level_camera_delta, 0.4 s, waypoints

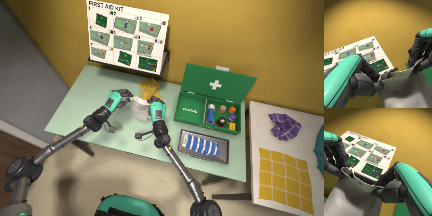R -26 707 426, -28 56 78, 6 -80 60, 0, tips 14 42 125, 23 51 126, 5 52 126, -13 47 121, -28 49 109. L -124 701 449, 60 56 58, -22 80 -56, 0, tips 13 -39 125, 17 -53 126, 4 -51 126, -12 -47 122, -28 -49 109. Base. Camera 1019, 5 87 48, 100 -5 0

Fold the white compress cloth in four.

R507532527497501501500t504528487i497483493m500490495r500500500l500500500 L506533527498500500500t505470487i503518492m501508496r500500500l500500500
